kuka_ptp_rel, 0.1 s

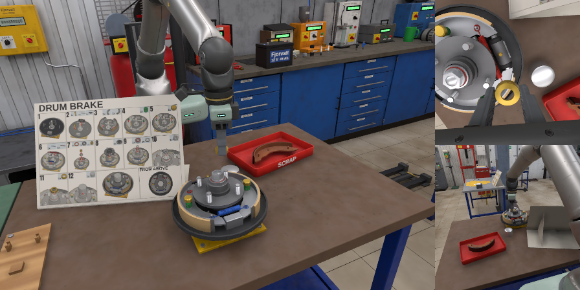R joints -5 41 1 81 0 58 114, 639 61 166, -1 0 -100, -95 31 1, 33. Torso joints 586. Camera 1232 -169 487, -84 31 -44, 37 93 -6

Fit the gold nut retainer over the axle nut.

PTP_REL {A1 0.86, A2 2.45, A3 -0.12, A4 -4.94, A5 0.06, A6 2.36, A7 -0.74}
GRIP(22.7)
